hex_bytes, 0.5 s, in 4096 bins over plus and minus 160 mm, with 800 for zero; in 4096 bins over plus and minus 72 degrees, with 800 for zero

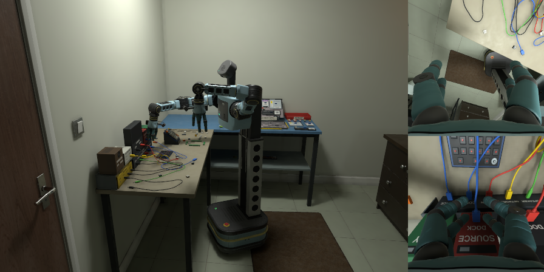R -390 665 1989, -17 98 3, -14 0 -99, 25, tips 19 -21 131, 19 20 131, -19 21 131, -19 -21 131. L -33 469 1587, 0 100 0, -30 0 96, 112, tips 19 66 131, 19 -66 131, -19 -66 131, -19 66 131. Base. Camera 1600, 0 31 95, 100 1 0

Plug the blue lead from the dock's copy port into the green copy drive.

C3B94871487B855B47C65800800800800800800800800800800800800800800800800800800000800800800800800800800800800800800800800800800
